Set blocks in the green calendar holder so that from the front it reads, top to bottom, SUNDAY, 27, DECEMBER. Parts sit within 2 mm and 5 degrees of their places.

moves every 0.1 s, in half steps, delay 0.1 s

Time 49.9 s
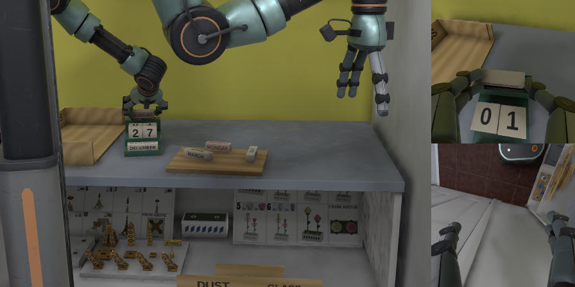C517 R565561509500600500481500598126t500425646i512574647m488574647e491528496 L447607684481562576598510516060t500539645i512462647m488462647e402516623

L500502496
L502500496
L502500496498498499500
L500500500493498496500
L497498501487500494500
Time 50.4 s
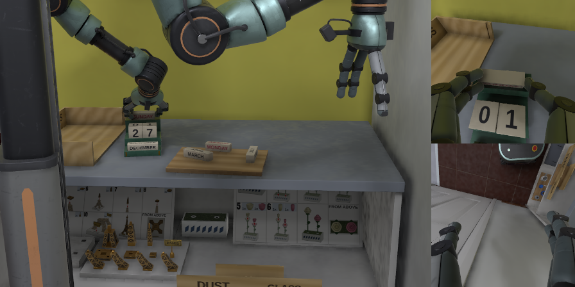C517 R565561509500600500481500598126t500425646i512574647m488574647e491528496 L447608684481563575598510517060t500539645i512462647m488462647e403517623

L495498502485502495500
L495498502487500495500
L497496501492500498500
L498498499496500498500
L498498499
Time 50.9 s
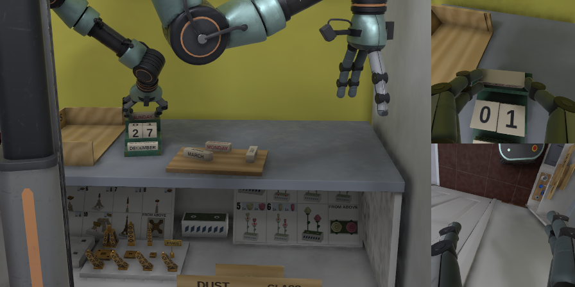C517 R565560509500600500481500598126t500425646i512574647m488574647e491528496 L447608684483571568598508516060t500539645i512462647m488462647e401512629

hold
Lt500489499i500512498m500509499
Lt500496500i500504500m500503500
Lt500501500i500499500m500499500
Lt500502500i500497500m500498500
Lt500503500i500496500m500496500
